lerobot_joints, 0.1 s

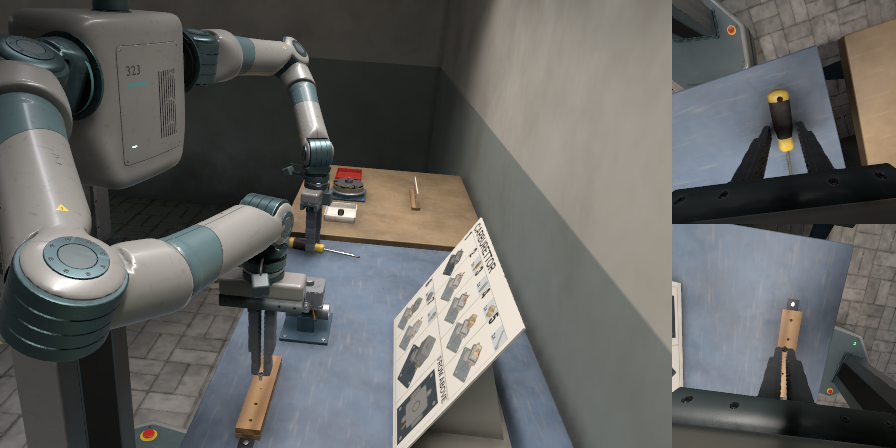R joints 65 45 -89 128 -115 88 -18, 435 -189 90, 0 0 -100, -98 -21 0, 8. L joints 81 85 -128 129 -125 56 58, 304 457 23, 0 -1 -100, -5 100 0, 43. Torso joints 821. Base. Camera 743 -910 660, -25 90 -37, 96 29 6
{"right_j1.pos": 64.6, "right_j2.pos": 44.9, "right_j3.pos": -89.2, "right_j4.pos": 128.2, "right_j5.pos": -115.1, "right_j6.pos": 87.8, "right_j7.pos": -18.3, "right_grip.pos": 6, "left_j1.pos": 81.0, "left_j2.pos": 85.1, "left_j3.pos": -128.3, "left_j4.pos": 129.3, "left_j5.pos": -124.8, "left_j6.pos": 55.8, "left_j7.pos": 58.3, "left_grip.pos": 33, "t1.pos": 821.5, "forward.pos": 0.0, "left.pos": 0.0, "turn_left.pos": 0.0}

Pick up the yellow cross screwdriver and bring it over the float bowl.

{"right_j1.pos": 66.8, "right_j2.pos": 34.6, "right_j3.pos": -88.6, "right_j4.pos": 128.0, "right_j5.pos": -112.5, "right_j6.pos": 92.5, "right_j7.pos": -9.3, "right_grip.pos": 0, "left_j1.pos": 80.0, "left_j2.pos": 84.6, "left_j3.pos": -128.8, "left_j4.pos": 128.7, "left_j5.pos": -126.4, "left_j6.pos": 54.4, "left_j7.pos": 59.3, "left_grip.pos": 2, "t1.pos": 821.9, "forward.pos": 0.0, "left.pos": 0.0, "turn_left.pos": 0.0}
